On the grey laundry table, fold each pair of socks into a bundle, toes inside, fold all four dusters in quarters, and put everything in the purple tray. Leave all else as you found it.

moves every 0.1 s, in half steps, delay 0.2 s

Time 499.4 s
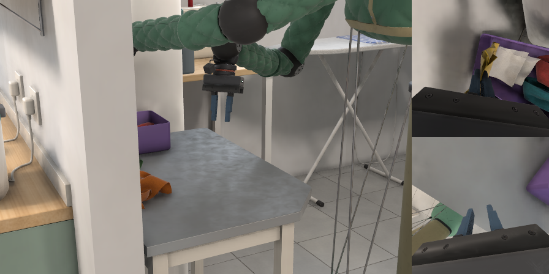C517 R510617660491596474405500532030e575594781 L416604663448581473573558536004e526534583

L502512498
hold
hold
hold
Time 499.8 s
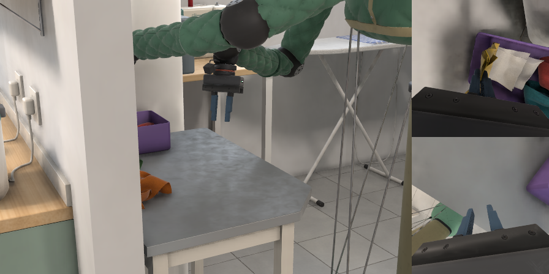C517 R510617660491596474405500532030e575594781 L416609663448581474573559535004e527537584

hold
R510500502500504500500 L498500494498500504500
R516502505500506500500 L494506490498500506500
R522502505500508500500 L492512486498500508500e497502516
R524502507500508500500 L492514486498500508500
R526504509500508500500 L494514486498500506500
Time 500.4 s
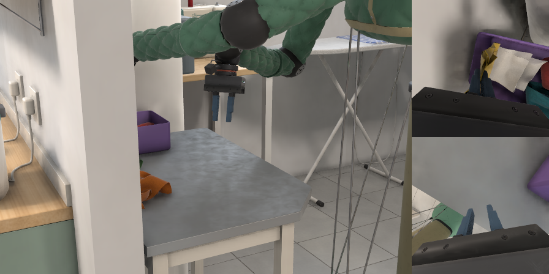C517 R511617661490596474406500534030e577594781 L415610662446580473572560535004e527537584

R526506509500508500500 L496514490498500506500
R528506507500508500500 L502516496
R528504507502506500500 L508516500498500502500
R526504509502506500500 L514514504
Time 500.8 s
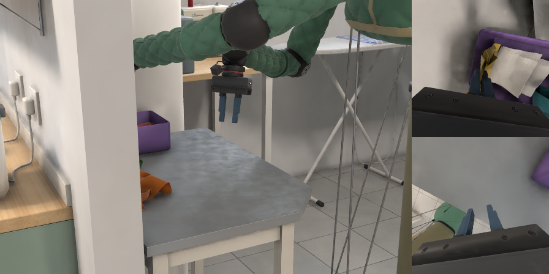C517 R516619663489596474408500540030e582595783 L413614660443577472569564534004e527538584

R522504507500508502500 L516514507
R520504505500508502500 L520516507
R516502503500508500500 L522516507
R508500502 L524516507
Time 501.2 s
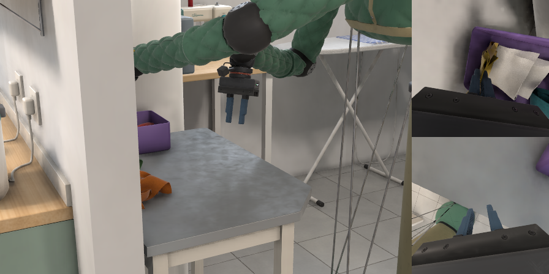C517 R520620664488596476410500544030e587595785 L415617661442576471568565534004e529541586

R504498500 L522516509
L522518509
L522518509500500502500
L524520509
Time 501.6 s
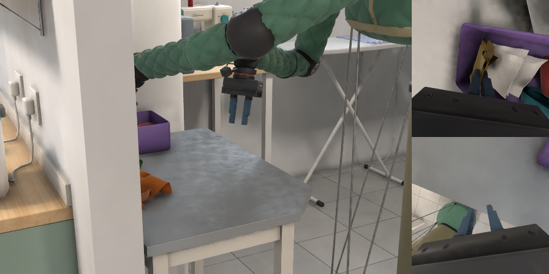C517 R523620665486596476412500548030e590595786 L419622663442576471568565534004e530544586

L526522509498500502500
L524520509498500504500
L522516509e503508518
L518512507
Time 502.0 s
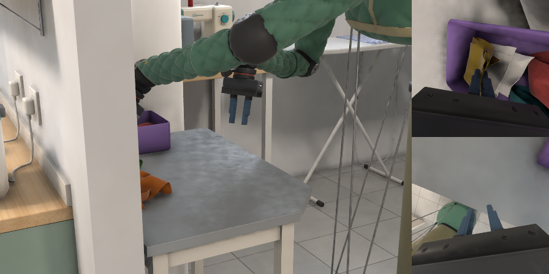C517 R523620665487596476412500548030e589595786 L424627665441576471568566533004e532547587

L514508504500500502500
L510506502
hold
hold
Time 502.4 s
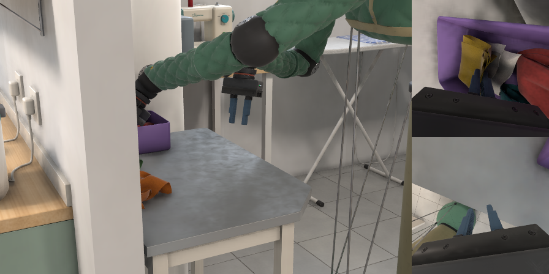C517 R523620665487596476412500548030e590595786 L427631667440574470566567533004e533548587

L502496498
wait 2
R504498498
R504498496 L502494496
hold
L502496498
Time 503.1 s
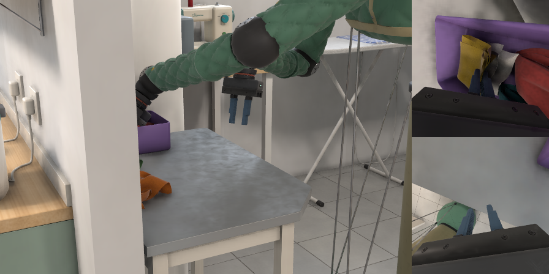C517 R523621665487596476412500548030e590595786 L427632667440574470566567533004e533549588

hold
hold
L504496498500500500510
L504496498500500500506
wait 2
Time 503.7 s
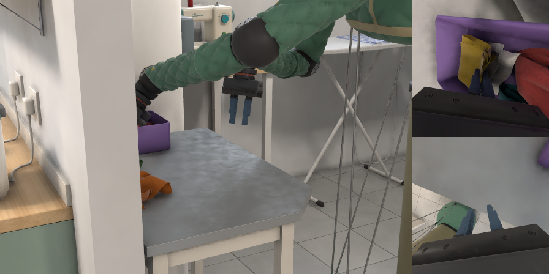C517 R523621665487596476412500548030e590595785 L427631667440574470567567533004e533549587

hold
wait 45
L502496500500500502510
hold
L504494500
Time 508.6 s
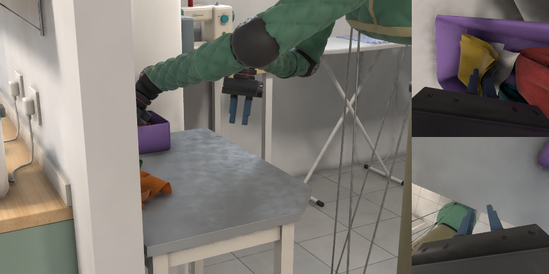C517 R523621665487596476412500548030e590595785 L427631667440574470566567533010e533549587

L504494498
hold
L506496500
L510492502
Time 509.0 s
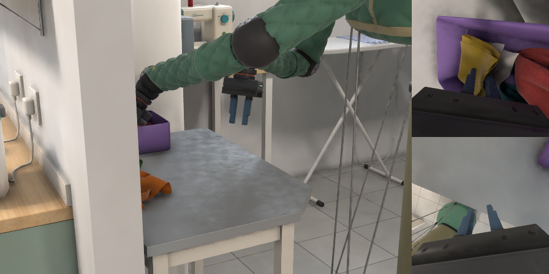C517 R523621665487596476412500548030e590595785 L428631667440574470566567533020e533549587

L516490505
L520488507
L524486511
L524482509500500500503
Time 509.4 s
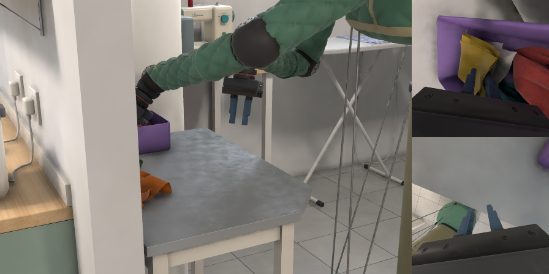C517 R523621665487596476412500548030e590595785 L429630667440574470566567533020e533549586

L520480509
L516480505
L512474504502500494500
L508468502506500486500
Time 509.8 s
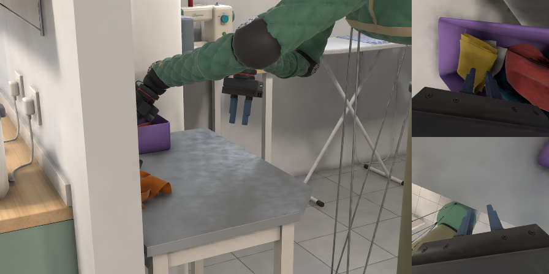C517 R523621665487596476412500548030e590595785 L433627669440574470566567533023e533549585

L506458500509500484500e488480496
L506450498509500484503
L504446498509500482500
L506446500509500482500
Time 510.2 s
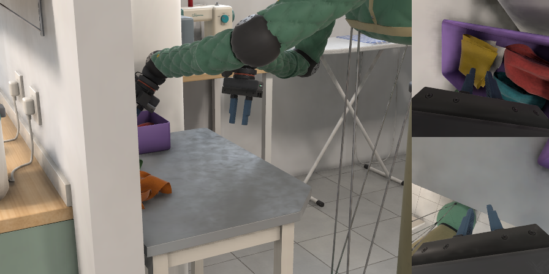C517 R523621665487596476412500548030e590595785 L435622670445579473571561535023e532546582

L504448494509496482500
L502448488509492482504
L503450478511492482500
L505448470511492482500
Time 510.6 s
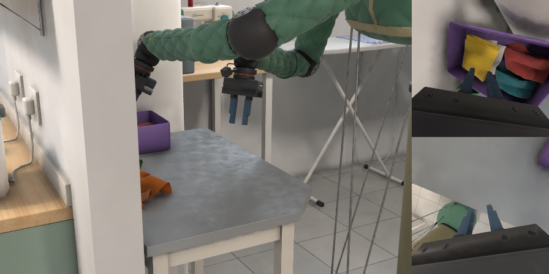C517 R523621665487596476412500548030e590595785 L436611670456587478578549540026e530542579

L505450464511490482500e495482482
L505454468511490482505e494482488
L503460468511490482500
L505468476511490482500
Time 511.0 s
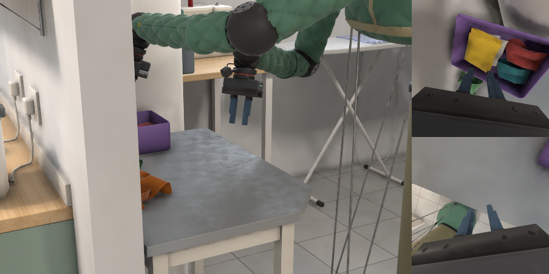C517 R523621665487596476412500548030e589595785 L436601665470594483580535548030e530539574

L504480486508494486500
hold
hold
hold
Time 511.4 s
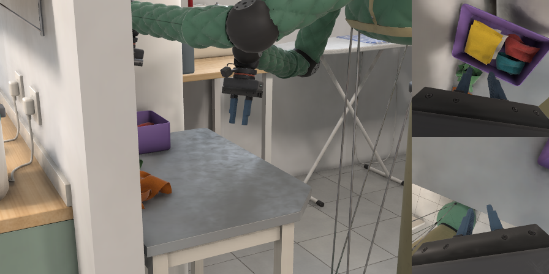C517 R523621665487596476412500548030e590595786 L436594660482598488581521555035e530537571

R498498496500498500500 L515498482502496500500
R494498494500494500500 L525500465504494500500
R492496492500494500500 L534502451504492498500
R492494490500494500500 L540502449506492498500
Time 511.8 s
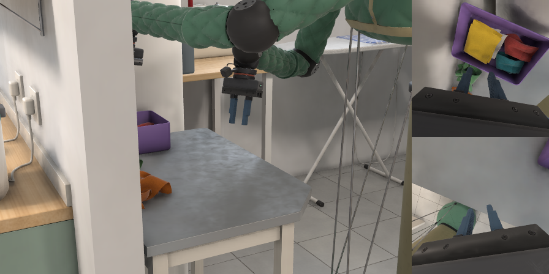C517 R523621665487596476412500547030e589595785 L436594659483598488580521556035e530538569

R490496490500494500500 L546504444506492498500
R490496490500492500500 L548504440504494498500e532514439
R488496490500494500500 L548504436504494498500e534512437
R484496489500494502500 L548506432506492498500e538514437
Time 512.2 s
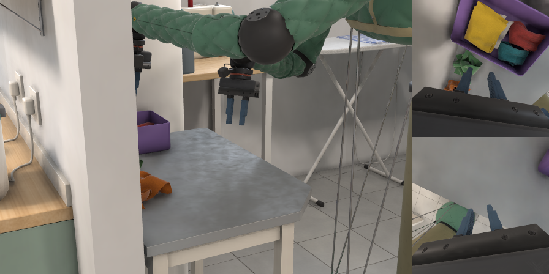C517 R520620663488596475410500543030e586595784 L445596648484598492577517562035e537542557

R484496487500494502500 L548508432506492498500
R484496485500492500503 L546508432506494498500
R481496483500488500500 L542508435506494496500
R475496479498484500500 L538510435504492496500
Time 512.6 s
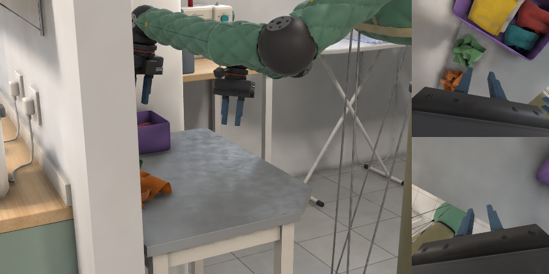C517 R517620661489596475408499538030e582595783 L455597634485599495574514566035e546545541

R469496475498482500500 L534514437504490498500
R461494471498482502500 L532520437506488500500
R455494464498482502500 L530526433506486500500
R455494460496480500500 L530530431506486500500
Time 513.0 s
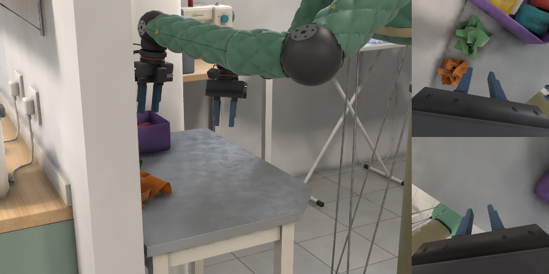C517 R511620656492596473404500528033e575595779 L463600620487599498570511571035e556547529

R451492458496480500500e448500452 L530540431506488498500e549512460
R451492458498482500500 L528542431506488500500e547510462
R451492460498482502500 L526542433506486500500
R453494462498482502500 L526540439506486500500
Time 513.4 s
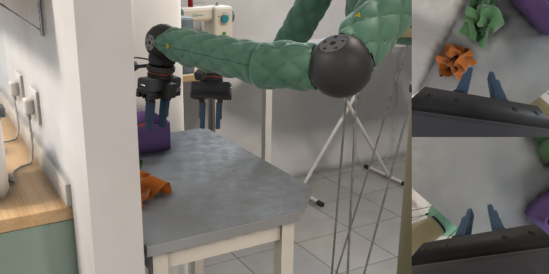C517 R501619649496595470401500514033e564594772 L469607606488599501563507578035e568551519

R459494467496482500500 L522538447506488500500
R465494471496482500500 L520534451504488500500
R471496477498482502500 L517528461504488498500
R477494481498482502500 L513520470506488500500
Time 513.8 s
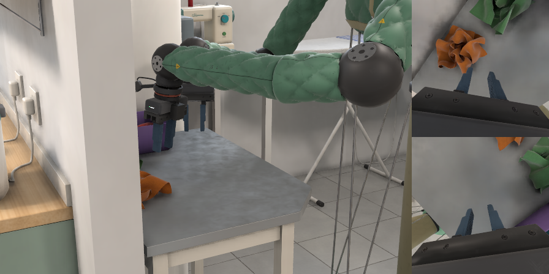C517 R490618640500595468400500500033e554593764 L474617592487599504555503584035e579553511

L508510486504492500500
R498496498498496500500
hold
L502496502
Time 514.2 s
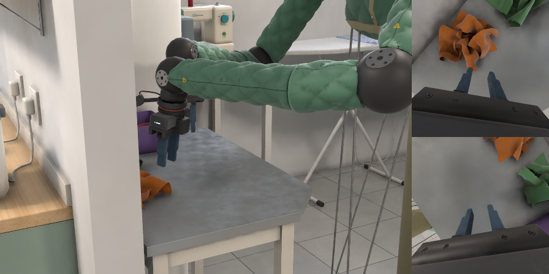C517 R485618636503594467401500489033e548591760 L476622586488599507548500588035e585555508

hold
hold
R502498502
R502498504 L500498502
hold
